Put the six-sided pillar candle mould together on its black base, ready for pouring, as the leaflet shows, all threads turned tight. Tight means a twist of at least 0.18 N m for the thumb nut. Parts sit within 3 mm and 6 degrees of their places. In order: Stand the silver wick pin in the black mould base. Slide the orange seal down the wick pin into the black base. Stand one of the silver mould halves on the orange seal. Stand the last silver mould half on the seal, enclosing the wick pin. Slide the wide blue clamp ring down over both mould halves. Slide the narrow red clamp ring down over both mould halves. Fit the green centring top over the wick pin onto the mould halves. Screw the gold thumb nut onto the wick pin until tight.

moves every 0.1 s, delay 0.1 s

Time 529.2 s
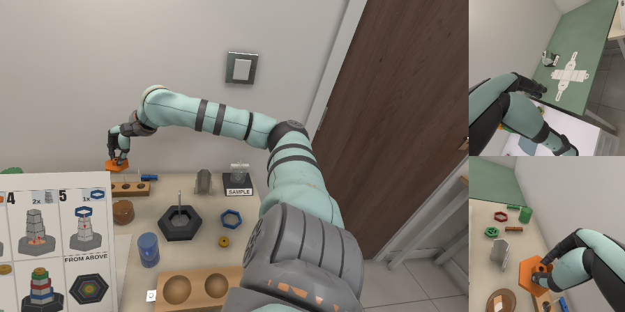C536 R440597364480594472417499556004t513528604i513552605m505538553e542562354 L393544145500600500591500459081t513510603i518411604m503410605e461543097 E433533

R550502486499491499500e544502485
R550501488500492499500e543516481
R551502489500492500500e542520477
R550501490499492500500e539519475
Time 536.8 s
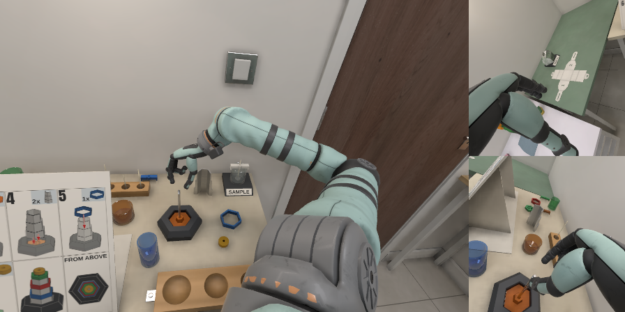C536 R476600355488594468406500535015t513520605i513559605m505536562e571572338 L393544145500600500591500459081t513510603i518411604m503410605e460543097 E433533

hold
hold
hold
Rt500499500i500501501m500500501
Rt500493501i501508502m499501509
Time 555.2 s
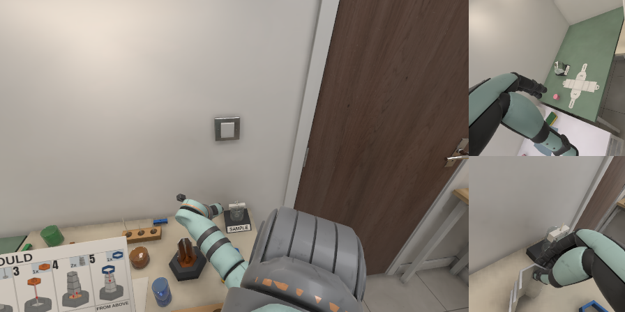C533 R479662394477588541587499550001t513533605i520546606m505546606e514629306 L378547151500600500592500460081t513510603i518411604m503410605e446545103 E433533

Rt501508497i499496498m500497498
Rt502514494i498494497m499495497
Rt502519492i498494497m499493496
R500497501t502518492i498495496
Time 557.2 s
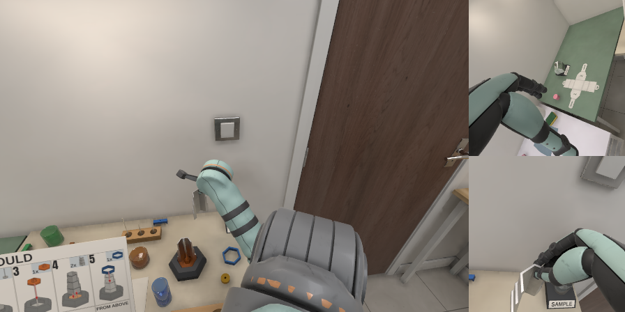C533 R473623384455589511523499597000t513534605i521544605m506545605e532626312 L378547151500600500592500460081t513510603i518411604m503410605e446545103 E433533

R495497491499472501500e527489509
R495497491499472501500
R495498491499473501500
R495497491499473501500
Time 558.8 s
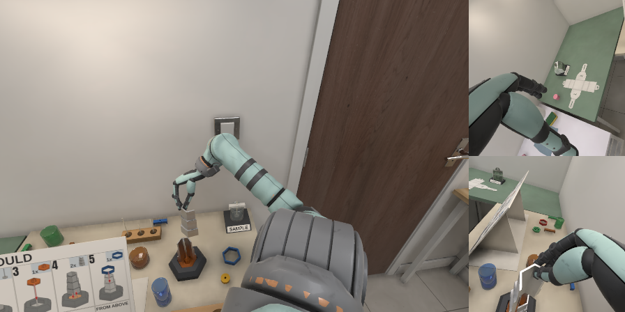C533 R462620364498589454400500505000t513534605i521544606m505545605e537604339 L378547151500600500592500460081t513510603i518411604m503410605e446545102 E433533

R493498488499473500500e481486517
R492499488500473500500e479487515
R493501488500473500500e477489513
R493505488500474500500
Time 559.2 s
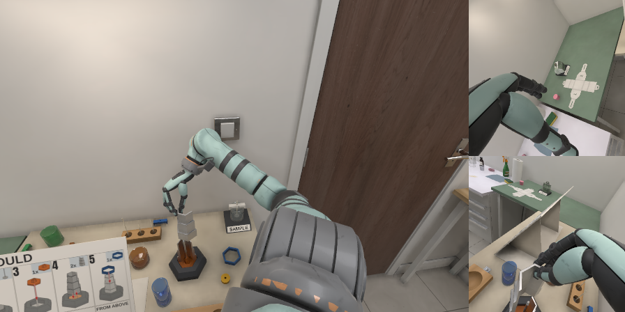C533 R459620359515588455405500469000t513534605i521544606m505545605e528599346 L378547151500600500592500460081t513510603i518411604m503410605e446545102 E433533

R494516489500476500500
R495528490500479500500
R497539494500488500500
R500546498e485524484
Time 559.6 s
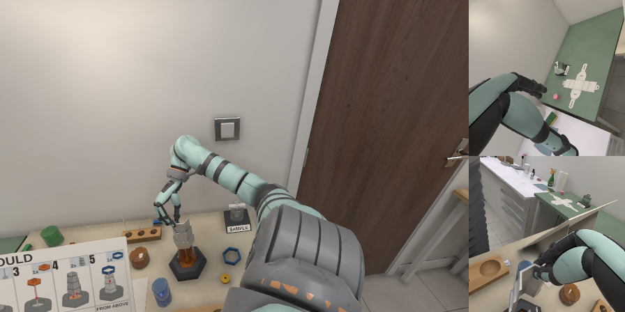C533 R457630355529588463421500439000t513534605i521544606m505545605e519601346 L378547151500600500592500460081t513510603i518411604m503410605e446545102 E433533

R501545501e486523483
R500539503501500500500e485517486
R500527506
R500516508
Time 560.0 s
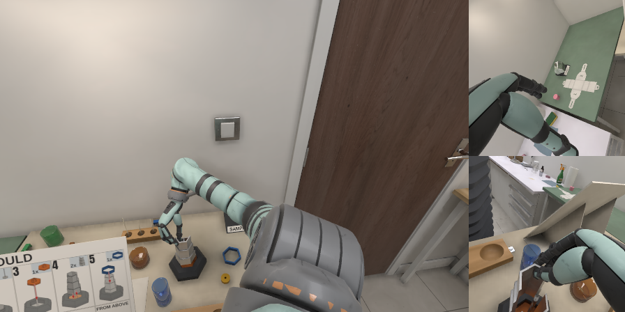C533 R457649356530588463422500438000t513534605i521544606m505545605e512608340 L378547151500600500592500460081t513510603i518411604m503410605e446545102 E433533

R500506505
hold
hold
hold
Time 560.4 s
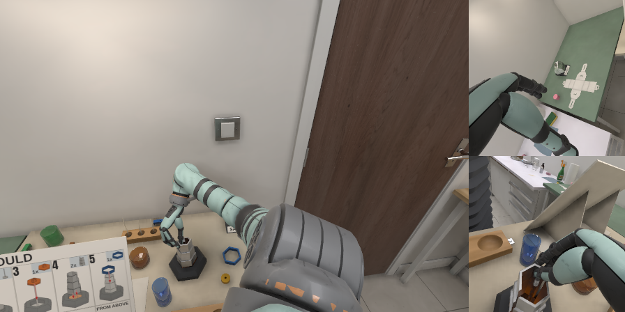C533 R457652358530588463422500438000t513534605i521544606m505545605e511608339 L379547151500600500592500460081t513510603i518411604m503410605e446544102 E433533

hold
hold
R501498500
hold
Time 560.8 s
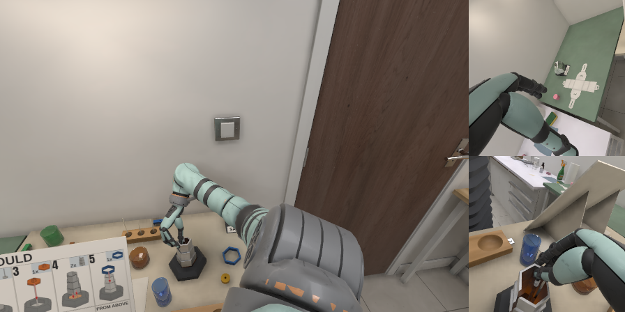C533 R457652358530588463422501438000t513534605i521544606m505545605e511608340 L378547151500600500592500460081t513510603i518411604m503410605e446544102 E433533

hold
R500499501500501500500t502519492i497490496m500492496
R500501503500502500500
R501504502
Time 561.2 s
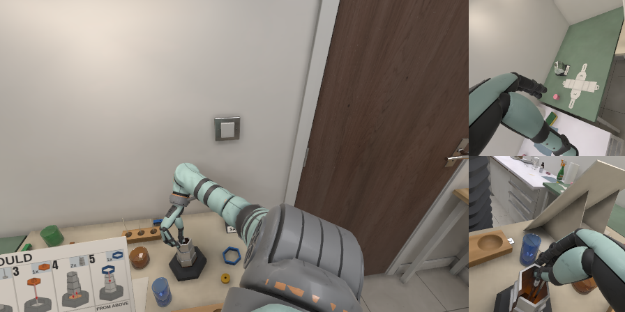C533 R457653358529588463421501439000t513534605i521544606m505545605e511608340 L378547151500600500592500460081t513510603i518411604m503410605e446544102 E433533

R501507501
R500508500
R501507500
R501507500
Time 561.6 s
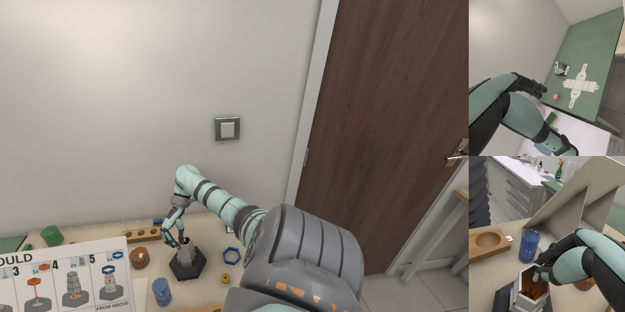C533 R457655359529588463421500439000t514534605i521544606m506545605e509609340 L378547151500600500592500460081t513510603i518411604m503410605e445545103 E433533

R501506501
hold
hold
R501500500
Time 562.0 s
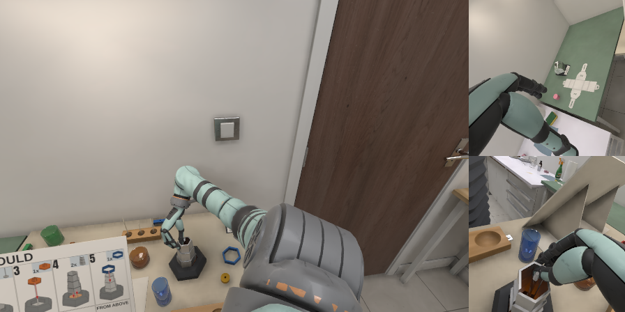C533 R457656360529588463420500439000t515534605i521544606m506545605e508609340 L378547151500600500592500460081t513510603i518411604m503410605e446545103 E433533

R501496500
R501496501
R501495501
hold
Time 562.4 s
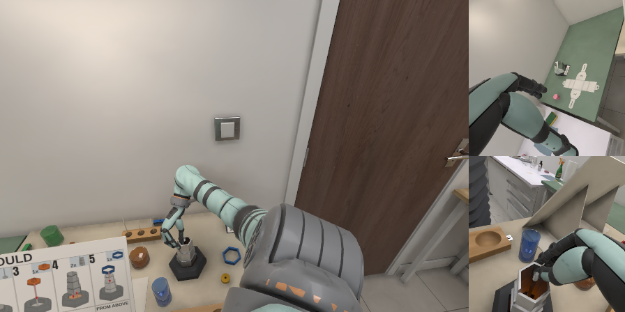C533 R457655359529588463421501439000t514534605i521544606m506545605e510608339 L379546151500600500592500460081t513510603i518411604m503410605e446544102 E433533

R502497500
hold
hold
hold
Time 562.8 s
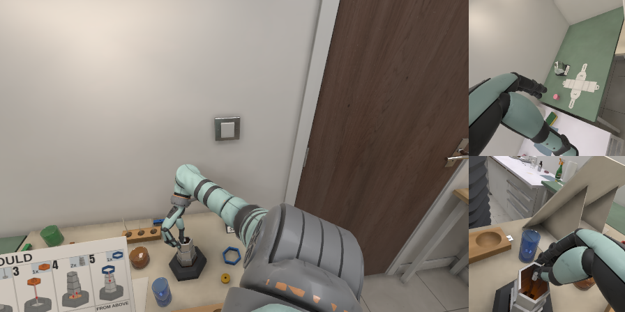C533 R457655359529588463421501439000t514534605i521544606m506545605e510608340 L378547151500600500592500460081t513510603i518411604m503410605e446544102 E433533

R500498499501501499500
R499499498502502498500
R500501499
R501503499501500499500
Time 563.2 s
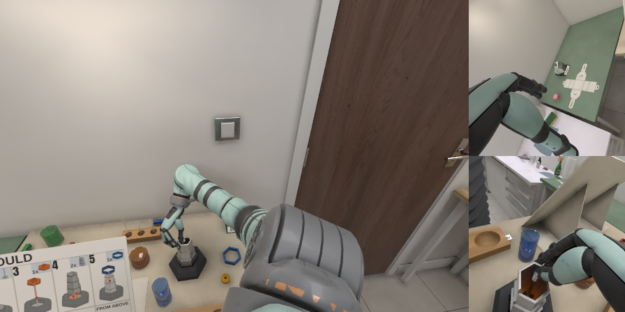C533 R457655359530588464420503441000t514534605i521544606m506545605e510609339 L378547151500600500592500460081t513510603i518411604m503410605e446544102 E433533

R501504499
R501504500
R501504500
R501504500
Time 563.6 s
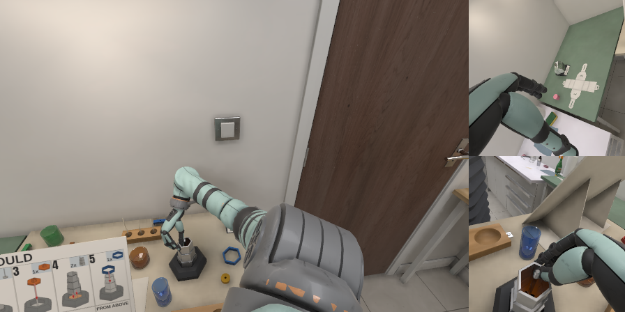C533 R457658359531588464420504441000t514534605i521544606m506545605e509609338 L379547151500600500592500460081t513510603i518411604m503410605e446544102 E433533

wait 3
R501499499t500511496i498495498m499496498
Rt500501500i500499500m500499500
Rt500499500i500501500m500501500
R502498499t500498500i500501500m500501500
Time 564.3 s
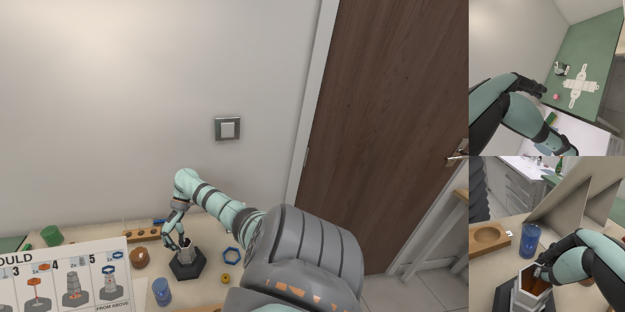C533 R457658359531588464420504440000t514533605i522545606m506545606e509610338 L378547151500600500592500460081t513510603i518411604m503410605e446544103 E433533

Rt500498500i500503500m500502500
R501497499t500498500m500503500
R501488499t500494499i500507499m500506499
R501476500t500493499i499505500
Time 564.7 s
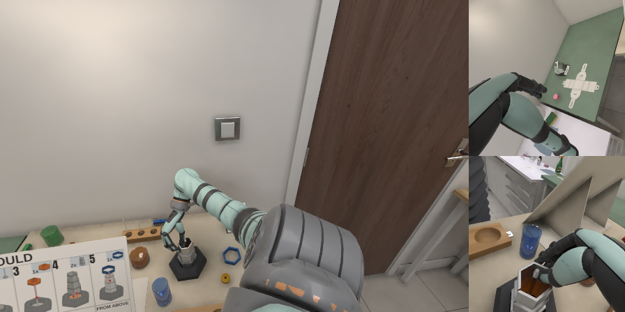C533 R457657358531588465420504440004t513531605i521547606m506548606e511609339 L379547151500600500592500460081t513510603i518411604m503410605e446544102 E433533

R502463500m499503500e513491509
R506456500500502501500t500495499e518488511
R522470505502506503500t499492500i499506500m499506501e532494504
R539490509504509504500t499490500i499511499m500511500e544503493
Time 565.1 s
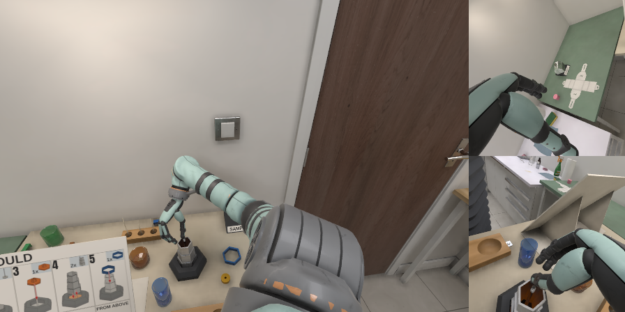C533 R459642359529589465418504442015t513525604i521552606m505552605e520606342 L378547151500600500592500460081t513510603i518411604m503410605e446544102 E433533

R548507511504511505500t500486501i500516500m500516500e545510484
R550517511505512505500t500484501i500518500m500518500e541514477
R550520511506512504500t500482500i500519500m500518500e535514473
R549522511506511503500t500486500i500514500m500514500e528514472
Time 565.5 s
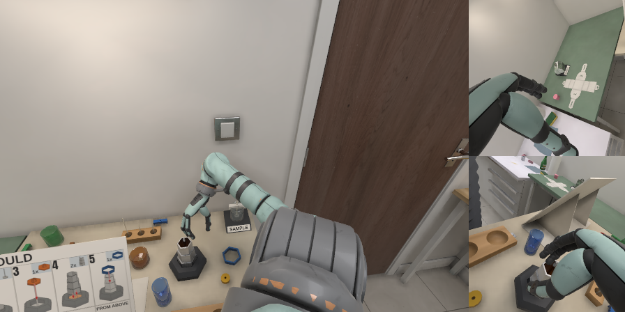C533 R479646363516594469409501458048t513509605i520570606m505570606e538611332 L378546151500600500592500460081t513510603i518411604m503410605e445544102 E433533

R544528510506510503500
R536534508505509502500
R522540505503506501500
R510542502
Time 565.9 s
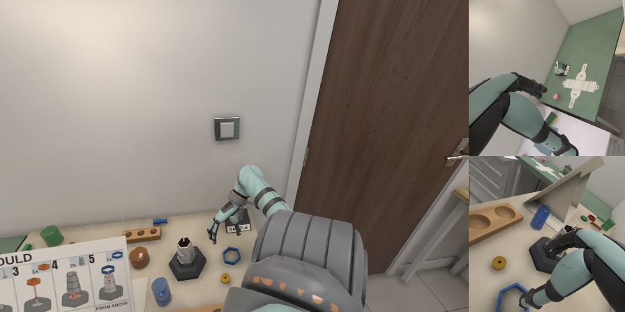C533 R497663368507596474404500472070t513498605i520581606m505581606e542617322 L378546151500600500592500460081t513510603i518411604m503410605e445544103 E433533

R502533501501500500500
R499521500
R499510500
hold
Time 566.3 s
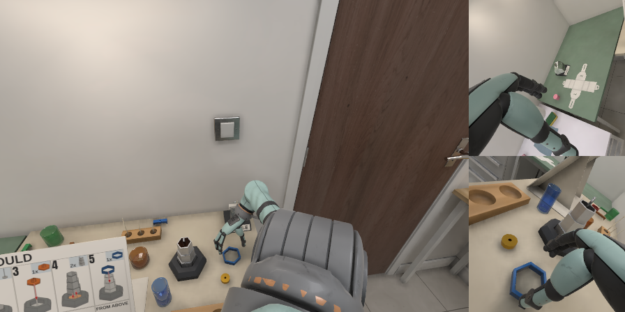C533 R498673368507596475404499472070t513498605i520581606m505581606e538620320 L378546151500600500592500460081t513510603i518411604m503410605e446544102 E433533

hold
hold
hold
hold
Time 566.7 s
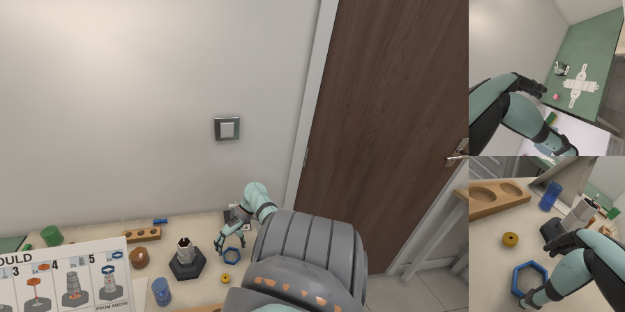C533 R498673368507597475404500472070t513498605i520581606m505581606e537620321 L378546151500600500592500460081t513510603i518411604m503410605e445544103 E433533

R499499500
R498500500
Re496502499
R500499500
hold
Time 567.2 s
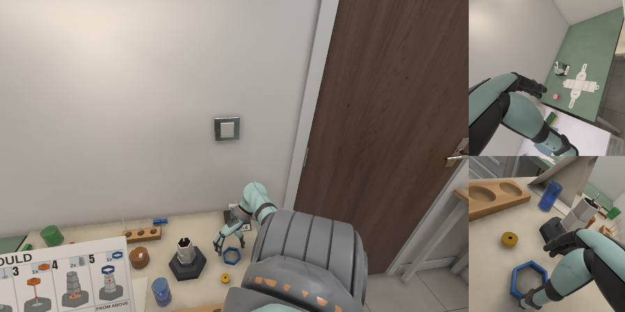C533 R497674368507597475404500472070t513498605i520581606m505581606e536620320 L378546151500600500592500460081t513510603i518411604m503410605e445544103 E433533

hold
R501508501
R502516502t500502500i500499500m500498500
R501518502t500504500i500497500m500496500
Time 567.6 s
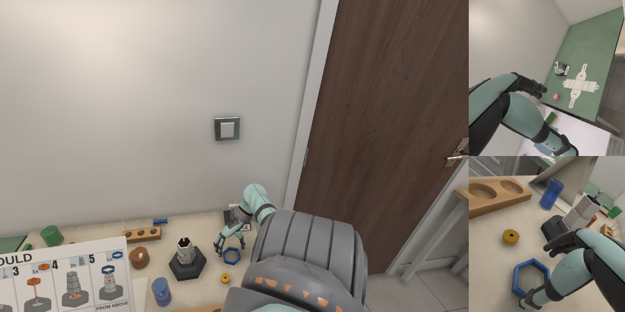C533 R498677368507597475404500472070t513498605i520581606m505581606e535620321 L378546151500600500592500460081t513510603i518411604m503410605e445544103 E433533

R501516501m500496500
R500508500t500503500i500497500m500496500
Rt500503500i500497500m500495500
Rt500503500m500495500
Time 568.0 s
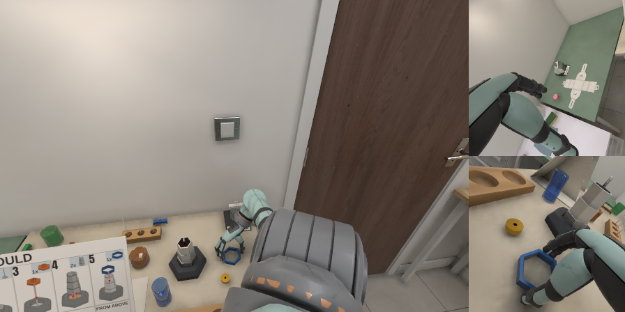C533 R498682368507597475404500472061t513502605i520577606m505576606e533621321 L378546151500600500592500460081t513510603i518411604m503410605e446544102 E433533

Rt500503500i500497500m500495500
Rt500503500i500497500m500495500
Rt500499500m500500499
Ri500497500
Rm500501500
R500498500i500497499
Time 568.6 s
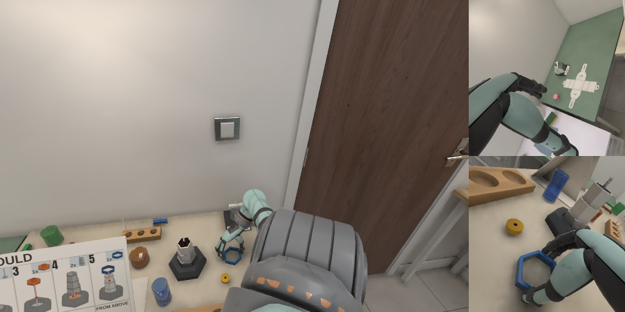C533 R498682368507597475404500472057t513503605i520572606m505573605e533621321 L378546151500600500592500460081t513510603i518411604m503410605e445544103 E433533

R500489500t500499500i500497500
R500478500t500502500i500501500m500499500
R500465500t500509500i500499500m500495499
R500455500t501516500i499495500m500492499e518494500
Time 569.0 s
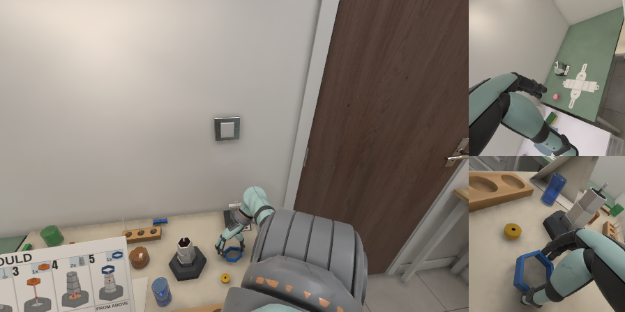C533 R498675368507597475404500473057t513503605i520572606m505573605e537620321 L378546151500600500592500460081t513510603i518411604m503410605e446544102 E433533

R496452499500502500500t501517499i499492500m500491499e518492502
R490452498499505500500t500499500i500499500m500499501e517491503
R476460496499512500500t499499500i501496500m500496501
R463470493499519500500t499502500i501495500m500496501
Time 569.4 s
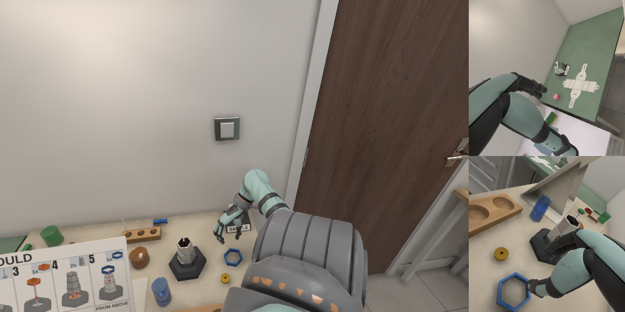C533 R494655368506597475402501478039t513515605i520567606m505566605e543617321 L378546151500600500592500460081t513510603i518411604m503410605e445544103 E433533

R456475492499523501500t500504500i500495500
R455478491500524501500t500505500i500494500m500494500e484512488
R454479491500524501500t500505500i500494500m500494500e479513488
R456481491500523501500t500505500i500494500m500494500e478511491
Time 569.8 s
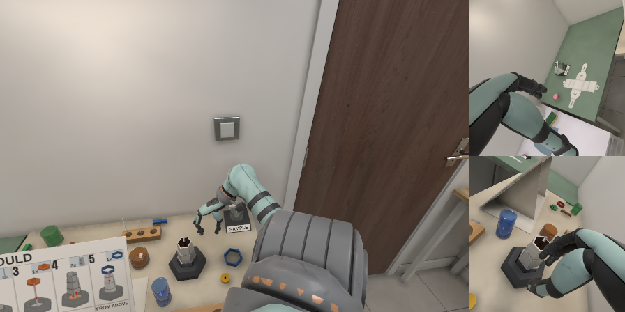C533 R475645364498597474401501513030t513517605i520561606m505560606e537622317 L378547151500600500592500460081t513510603i518411604m503410605e446544103 E433533

R465489493500518501500t500505500i500494500m500494500e480510491
R475498495500513501500t500505500i500494500m500494500
R487508498500507501500t500505500i500494500m500494500
R497514500500502500500t500505500i500494500m500494500
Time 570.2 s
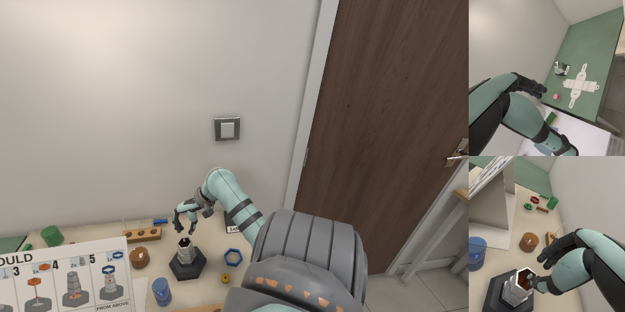C533 R461642362491597476407500537017t513523605i520553606m505553606e530625313 L378547151500600500592500460081t513510603i518411604m503410605e446545103 E433533

R500510500t500506500i500494500m500494500
Rt500506500i500493500m500494500
Rt500506499i500493499m500494499
Rt500506499m500495499
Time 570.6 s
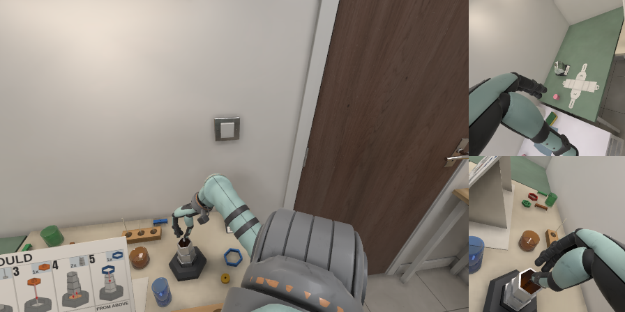C533 R460646362491597476407500537004t513529605i520546606m505546606e530626312 L378547151500600500592500460081t513510603i518411604m503410605e446545103 E433533

R501497501t499500500i500502500m500504500
R504490501500501500500t500492500i501513501m500511500
R510485502500503500500t500486500i501516500m500516500
R524493503500506500500t500482500i500517500m500519500e515500493
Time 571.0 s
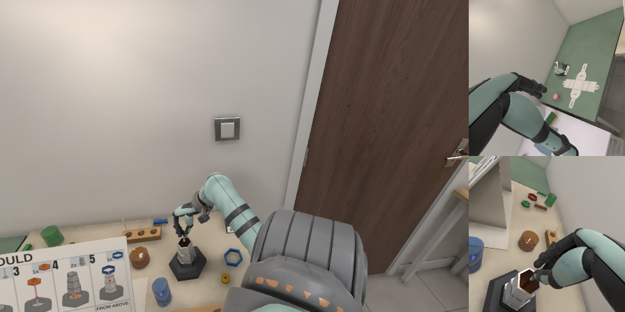C533 R462643362490597476408500539008t513529605i521550606m505549605e532625313 L378547151500600500592500460081t513510603i518411604m503410605e446545103 E433533

R537505505500508500500t500481500i499518500m500519500e520502482
R543513506500510501500t500481500i499520500m500519500e522502477
R545516506500511500500t500482500i499519500m500518500e520502475
R544518506500511500500m500512500e517501476
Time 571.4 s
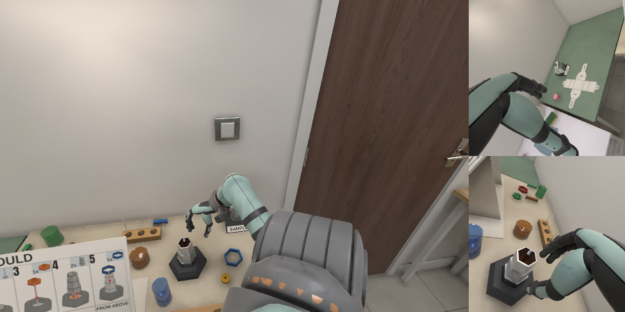C533 R477646364486597478414500551052t513507605i520572606m505572606e541626303 L378547151500600500592500460081t513510603i518411604m503410605e446545103 E433533

R542519506500510500500e514500477
R538524506500509499500e508501479
R532530505500508499500e509500483
R521534503500506500500e509499489
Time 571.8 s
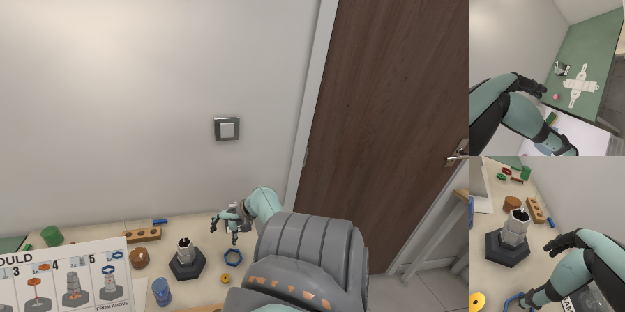C533 R495656366483597480422500563071t513498605i520581606m505581606e545626294 L378547151500600500592500460081t513510603i518411604m503410605e445545103 E433533

R510534502e507498495
R503526501e506497500
R500517501e502499501
R500508500
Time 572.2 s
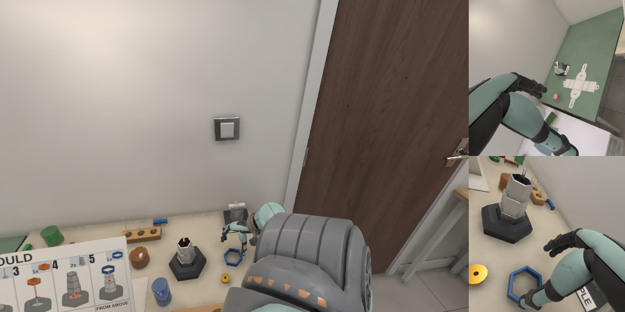C533 R499670367482596480425500566071t513497605i520581606m505581605e548625293 L378547151500600500592500460081t513510603i518411604m503410605e445545103 E433533

hold
hold
hold
R499507501
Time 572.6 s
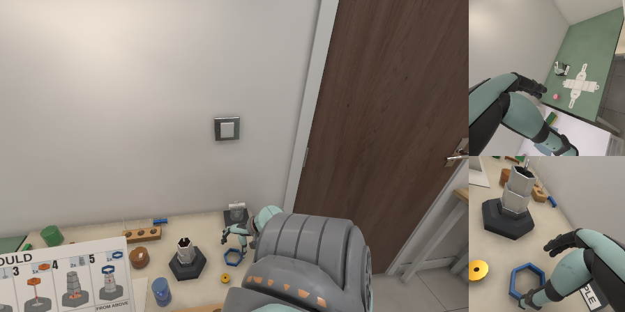C533 R499671367482597481425499566071t513497605i520581606m505581605e548626293 L378547151500600500592500460081t513510603i518411604m503410605e445545103 E433533

R499515501
R500518501
R500519501t500502500i500499500m500498500e497501502
R500517501t500504500i500497500m500495500e498500503
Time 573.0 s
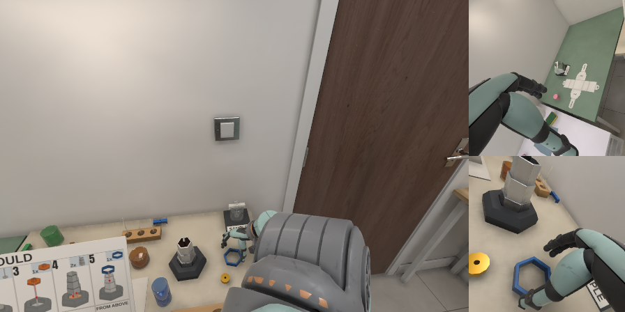C533 R499679367482596480425499566070t513498605i520581606m505581605e546626293 L378547151500600500592500460081t513510603i518411604m503410605e445545103 E433533

R500513500t500504500
R500507500t500504500i500497500m500495500
Rt500504500i500497500m500495500
Rt500504500m500495500
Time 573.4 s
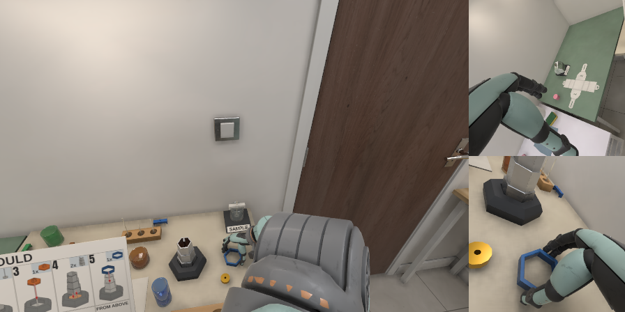C533 R499683367482597481425499566061t513503605i520577606m506575605e545627294 L378547151500600500592500460081t513510603i518411604m503410605e445545103 E433533

Rt500504500i500497500m500495500
Rt500504500m500495500
Rt500499500i500497500m500500499
hold
Ri500497500
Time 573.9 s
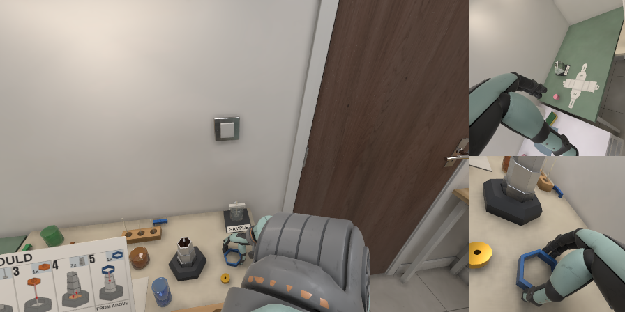C533 R499683367482597481425499566057t513503605i520573606m506573605e545627294 L378547151500600500592500460081t513510603i518411604m503410605e445545103 E433533

hold
Ri500497500m500500501
Rt500503500i500501500m500499501
Rt500510500i500498500m500496500
Rt500517500i500495500m500492499
Rt501516499i500492499
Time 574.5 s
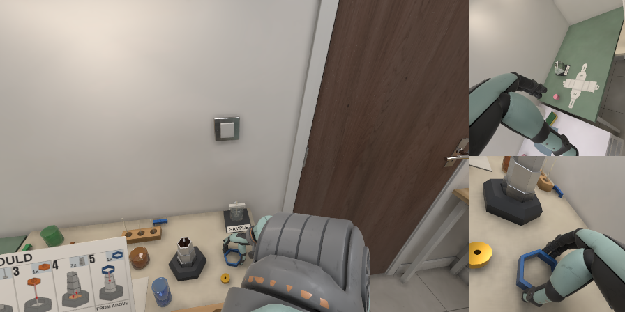C533 R499683367482597481425499566054t513506605i520573606m506573605e545627294 L378547151500600500592500460081t513510603i518411604m503410605e445545103 E433533

Rt501516499i499491500m500491499
hold
Ri499491500
R499497500
R499489500
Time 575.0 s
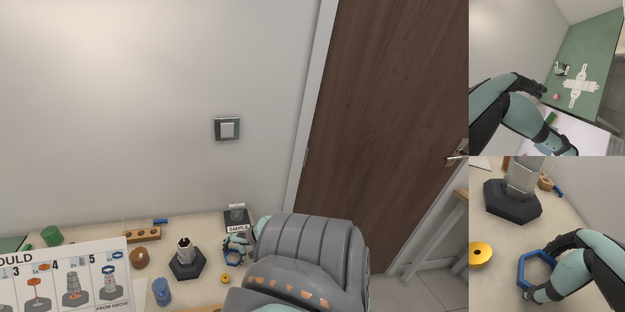C533 R499682367482597481425500566053t513506605i520572606m506572605e545627294 L378547151500600500592500460081t513510603i518411604m503410605e445545103 E433533

R500478500
R501465501
R500455501
R496451500500502500500e514493504
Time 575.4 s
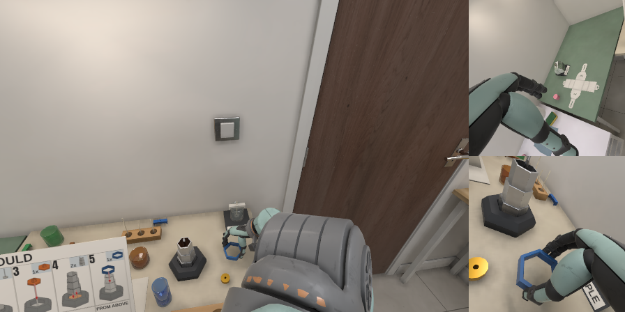C533 R499668367483597481425500566053t513506605i520572606m506572605e551624294 L378547151500600500592500460081t513510603i518411604m503410605e445545103 E433533

R489452499499506500500e508496503
R476460496499513500500e495503500
R462470494500520500500e478511494
R454476493500524500500e472513496
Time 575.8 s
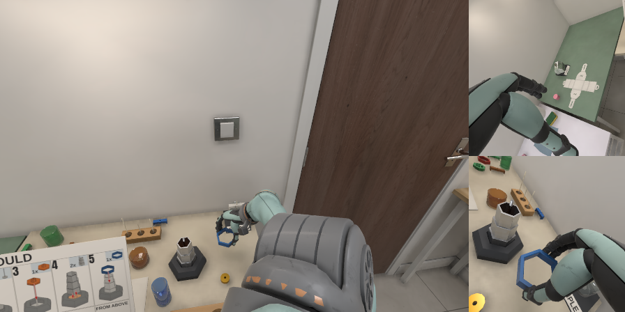C533 R489651365480597484439500579053t513506605i520572606m506572605e548625294 L378546151500600500592500460081t513510603i518411604m503410605e445544103 E433533

R452478493500525500500e475509504
R453479493500525501500e470509508
R455480493500525501500e465509510
R463489494500520501500e470506509
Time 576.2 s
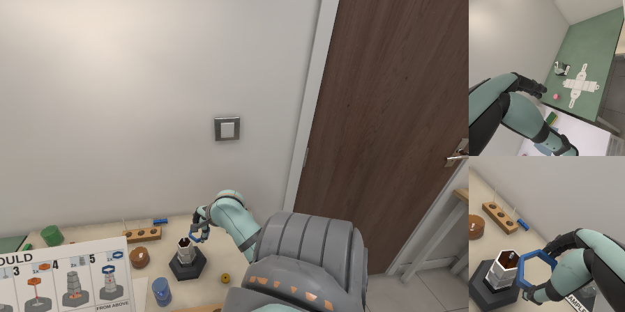C533 R466641362475597494476500597053t513506605i520572606m506572605e535629297 L378547151500600500592500460081t513510603i518411604m503410605e446544103 E433533

R474498497500514501500e479503506
R487508499500508500500e492501502
R496513499e503499499
R501509500
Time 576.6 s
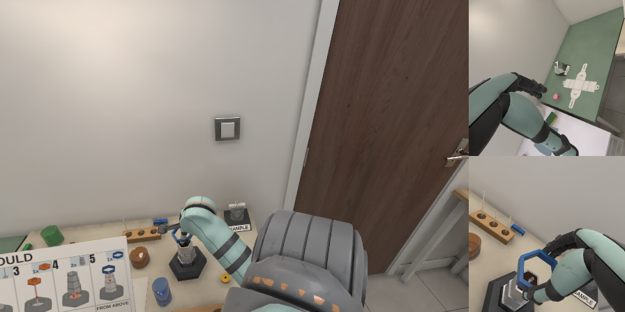C533 R461645361475597497486500599053t513506605i520572606m506572605e531630298 L378547151500600500592500460081t513510603i518411604m503410605e446545103 E433533

hold
R501500501
hold
hold
hold
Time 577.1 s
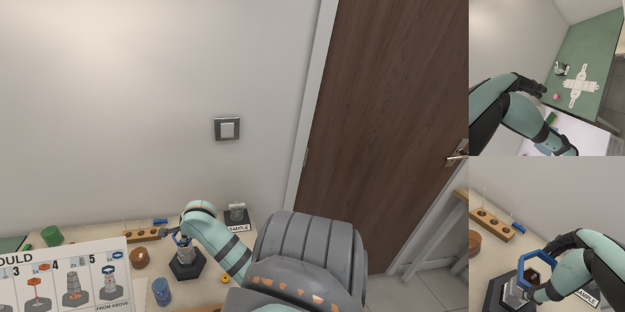C533 R461646362475597497486500599053t513506605i520572606m506572605e531630298 L378547151500600500592500460081t513510603i518411604m503410605e446545103 E433533

R501504501
R501509501
R500509501
R500508500
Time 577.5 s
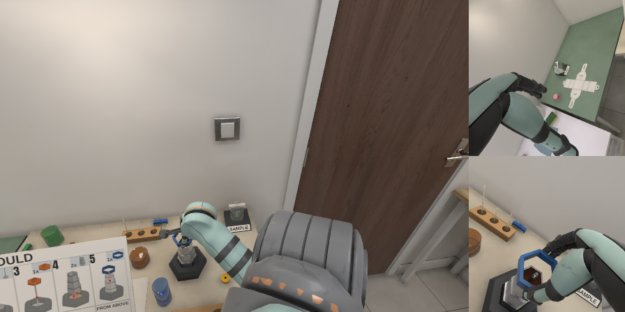C533 R461648362475597497486500599053t513506605i520572606m506572605e532630297 L378547151500600500592500460081t513510603i518411604m503410605e446545103 E433533

R500510500
R500512501
R500516501
R500518500
